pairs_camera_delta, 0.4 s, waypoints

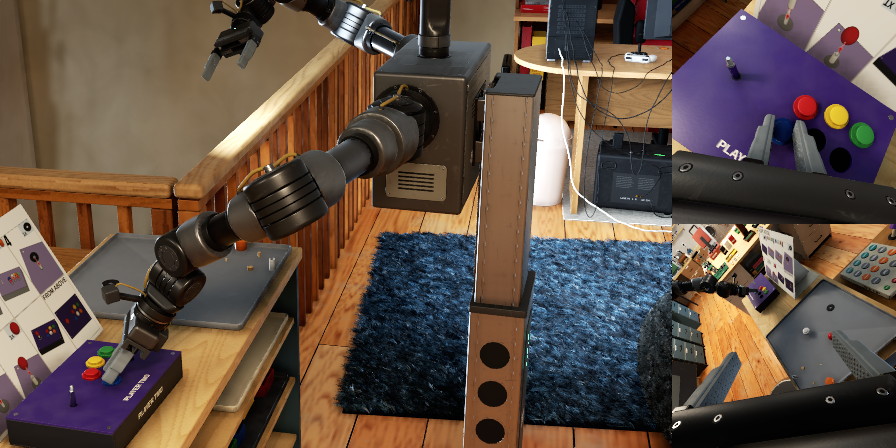R -258 -359 2309, -30 80 -52, -75 14 65, 110. L -388 254 1720, -58 78 21, -14 -35 93, 23. Camera 1784, 0 -93 -36

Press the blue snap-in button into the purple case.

R: position x=-3 y=+1 z=-1 rotation rx=+0.1 ry=+0.1 rz=-0.1 | L: position x=-1 y=-4 z=-1 rotation rx=+0.4 ry=+0.6 rz=-0.9 grip=-23
